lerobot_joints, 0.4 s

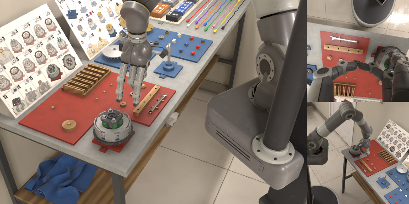R joints 13 35 36 117 -46 44 -90, 512 143 141, 1 -1 -100, -57 82 -1, 3, tips 0 -15 158, 30 95 176, 0 11 160, -30 95 176. Torso joints 872. Base. Camera -366 689 862, 65 -45 -61, -57 -82 1
{"j1.pos": 12.9, "j2.pos": 34.8, "j3.pos": 36.3, "j4.pos": 117.5, "j5.pos": -45.6, "j6.pos": 44.3, "j7.pos": -90.0, "grip.pos": 2, "thumb_x.pos": 0.0, "thumb_y.pos": -14.6, "thumb_z.pos": 158.2, "index_x.pos": 30.3, "index_y.pos": 95.3, "index_z.pos": 175.9, "middle_x.pos": 0.0, "middle_y.pos": 11.3, "middle_z.pos": 160.2, "ring_x.pos": -30.3, "ring_y.pos": 95.3, "ring_z.pos": 176.2, "t1.pos": 871.8, "forward.pos": 0.0, "left.pos": 0.0, "turn_left.pos": 0.0}

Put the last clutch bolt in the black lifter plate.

{"j1.pos": 8.4, "j2.pos": 37.8, "j3.pos": 45.4, "j4.pos": 119.2, "j5.pos": -54.3, "j6.pos": 46.9, "j7.pos": -118.0, "grip.pos": 0, "thumb_x.pos": 0.0, "thumb_y.pos": -9.1, "thumb_z.pos": 154.7, "index_x.pos": 30.3, "index_y.pos": 94.2, "index_z.pos": 176.2, "middle_x.pos": 0.0, "middle_y.pos": 2.7, "middle_z.pos": 155.7, "ring_x.pos": -30.3, "ring_y.pos": 94.4, "ring_z.pos": 176.6, "t1.pos": 871.8, "forward.pos": -0.1, "left.pos": 0.1, "turn_left.pos": 0.0}
